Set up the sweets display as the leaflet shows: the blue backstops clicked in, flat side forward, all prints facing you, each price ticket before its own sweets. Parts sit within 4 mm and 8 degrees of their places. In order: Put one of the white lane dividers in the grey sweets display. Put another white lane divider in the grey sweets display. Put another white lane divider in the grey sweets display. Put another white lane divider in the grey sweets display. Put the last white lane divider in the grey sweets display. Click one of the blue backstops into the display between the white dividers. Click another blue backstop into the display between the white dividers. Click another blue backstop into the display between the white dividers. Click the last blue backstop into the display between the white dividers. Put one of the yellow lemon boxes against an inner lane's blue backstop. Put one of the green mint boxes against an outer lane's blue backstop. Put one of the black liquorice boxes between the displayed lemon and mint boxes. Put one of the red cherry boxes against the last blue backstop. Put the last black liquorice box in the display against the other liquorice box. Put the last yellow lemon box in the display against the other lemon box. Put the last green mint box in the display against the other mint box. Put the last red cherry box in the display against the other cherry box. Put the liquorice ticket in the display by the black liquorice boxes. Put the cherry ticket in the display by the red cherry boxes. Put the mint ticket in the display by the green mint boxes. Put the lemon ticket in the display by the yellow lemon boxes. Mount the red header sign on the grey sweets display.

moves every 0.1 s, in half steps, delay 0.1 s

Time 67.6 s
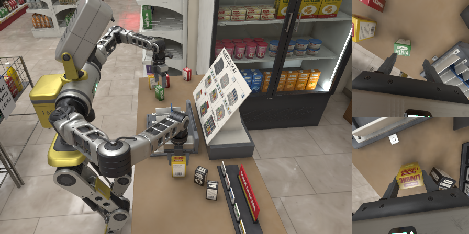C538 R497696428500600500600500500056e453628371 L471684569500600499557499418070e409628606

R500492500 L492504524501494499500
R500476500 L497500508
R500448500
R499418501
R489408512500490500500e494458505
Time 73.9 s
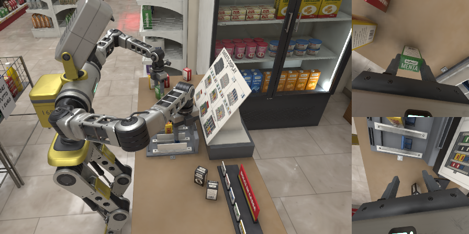C538 R506680443500600500596500527061e462621384 L470698572500600500558499419049e407631607

R551522398500598500500 L500494500
R544518412499588499500 L499478499
R535514431499570499500 L494458487500504500500
R524510454499546499500 L479442462500510500500
R514506474500526500500 L472438433501518501500
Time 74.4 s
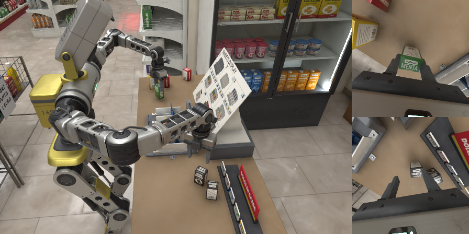C538 R518685419500600500585500447061e459625378 L468690568501600500555499417049e407630607

R506502489 L479448405501526501500e542468487
L497460389499532501500e569454472
L521464386499532501500e592448455
L543464386499532501500
R500500500 L555468388500532500500
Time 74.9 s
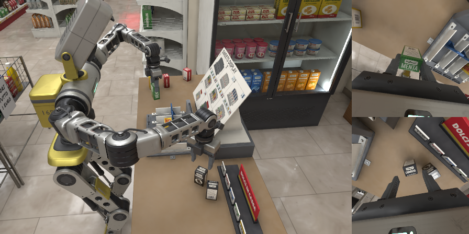C538 R519685417500600500582500443061e458625378 L470677539500600500530500404049e427618597

L555480397499532499500
L548502413497526500500
L536528435497518500500
L520556466499510499500e533516473
L509564489e518520490
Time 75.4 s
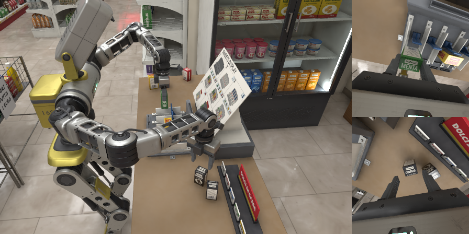C538 R519685417500600500582500443061e458625378 L480679519499600500509500400049e445617581

L501550499
L500532500
hold
hold
hold
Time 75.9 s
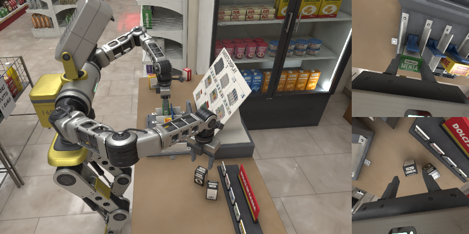C538 R519685417500600500582500443061e458625378 L481689518500600500509500400049e447620580

L501500501
L503502503
L504504502
L503506500
L500510500
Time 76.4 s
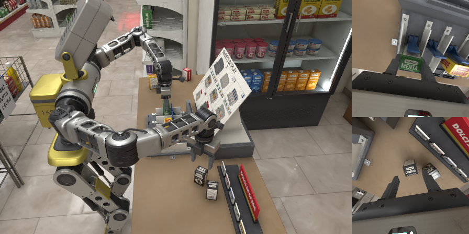C538 R519685417500600500582500443061e458625378 L482690519500600500509500400049e447620580

L497510500
L499510499
L500510500
L500510500
L501508501
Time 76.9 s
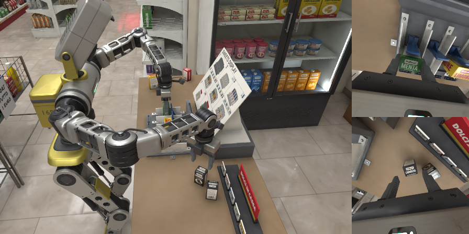C538 R519685417500600500582500443061e458625378 L481693519500600500509500400049e447622580

L503508500
L503510500
L503508500
hold
L500502500
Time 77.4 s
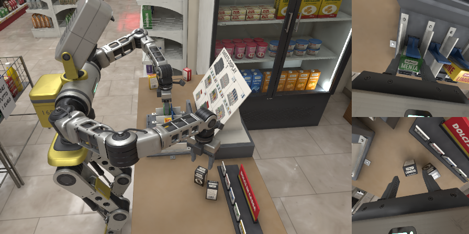C538 R519685417500600500582500443061e458625378 L482694519500600500509500400049e448622580

hold
hold
L500502500500500500510
L500502500500500500508
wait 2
R500504500 L500492500
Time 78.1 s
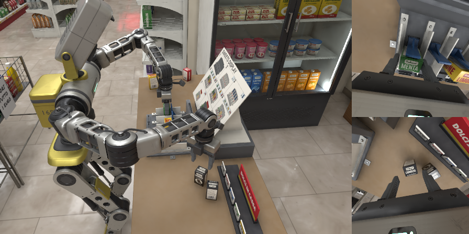C538 R519685417500600500582500443061e458625378 L482695519500600500509500400057e448623580

R500518500500496500500 L500478500
R500536500500492500500 L500456500
R500554500 L500432500
R500556500500496500500 L499422514500500500509
R500542500 L499436541500498500500
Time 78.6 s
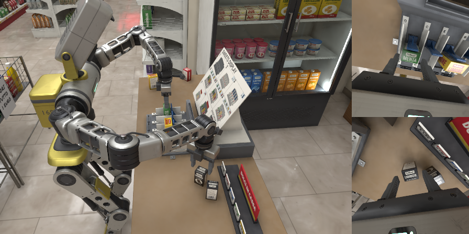C538 R519697417500600500585500447061e459630378 L482679521500600500509500400066e445617581

R500524500 L498460572500494500500
R501510501 L495482602500492500500e436502558
R500502500500500500473e503496503 L494500619501490501500
Re503494503 L494512624500490500500
R500500500 L495516626500490500500
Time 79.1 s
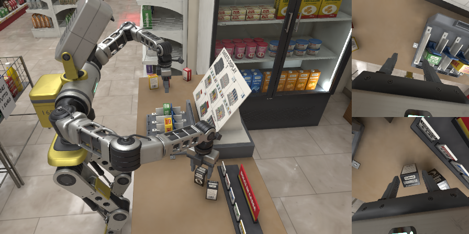C538 R519699417500600500585500447041e460630378 L481677547500600499517499401066e428619597

L495518626501490501500
L495518623501490501500
L495518623500490500500
R500494500 L494518624500488500500
R500478500 L494518624503488500500
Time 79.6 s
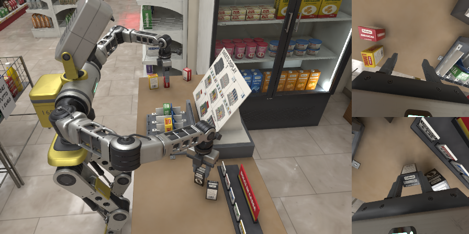C538 R519698417500600500585500447040e460630378 L479682586500600499528499404066e411628605

R498456504500502500500 L495516617503490500500
R492436515500506500500 L496514600500492500500
R485426537500512500500 L497510578500494500500
R469430571500522500500 L500506551501496499500e497496500
R458442597499530501500 L501504528
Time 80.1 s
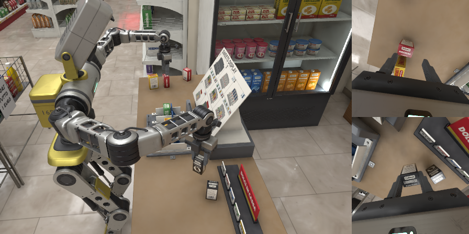C538 R515682426501600500579500439040e460623380 L478685607500600499533499406066e406630607

R452454608499532501500e519464542 L501500513
R452462611500534500500e521464551
R452468614500536500500e521468556
R452468614501536501500e522468566
R452468614501536501500e519468572
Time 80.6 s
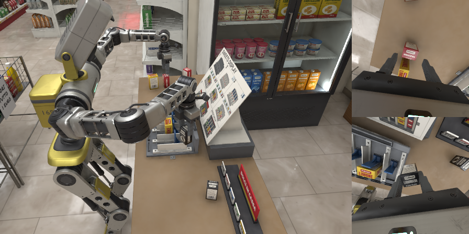C538 R502671457500600499555499417040e466614395 L478685608500600499533499406066e406630607

R452466614501536499500e516470577
R452468614501536499500e510466585
R450470612500536500500e505468592
R450476612500536500500
R455490605501534501500
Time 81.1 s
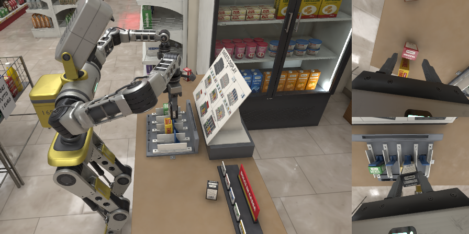C538 R488663488500600499524499403040e468605420 L478685608500600500533500406066e406630607

R463510584503526500500
R476538557501518499500
R489574526
R498596507
R500594500
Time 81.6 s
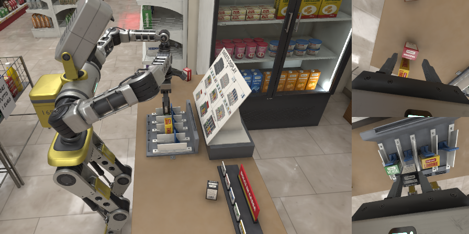C538 R483677502500600499510499400040e470611432 L478685608500600500533499406066e406630607

R500578500
R500554500500502500500
R500530500
R500512500
hold
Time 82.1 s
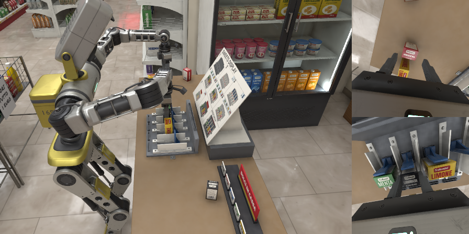C538 R483690502500600500509500400040e472617433 L478685608500600499533499406066e406630607

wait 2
R501500499
R504502499503500500500
R504506499
R500508500
R499508501
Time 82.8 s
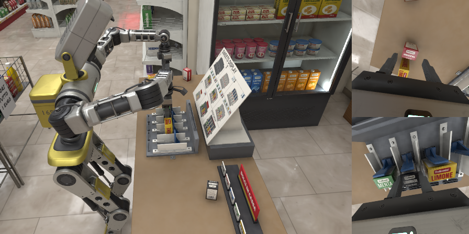C538 R483691502500600501509501400040e472618432 L478685608500600500533499406066e406630607

R499508501
R500508500
R500508500
R501508501
R503510500
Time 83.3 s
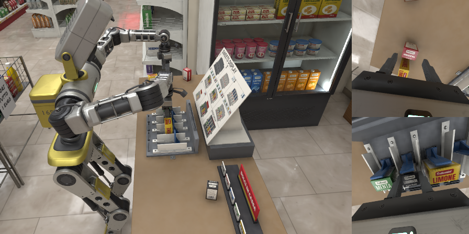C538 R483694502500600501509501400040e472619433 L478685608500600499533499406066e406630607

R503510500
R503508500
R503504500
hold
hold
